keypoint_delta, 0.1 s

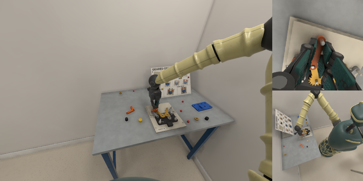R 154 521 545, 12 99 3, 97 -12 22, 15. Base. Camera 577, 0 57 82, 100 0 0

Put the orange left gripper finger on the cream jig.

R500506499515499504486502497 B500500500
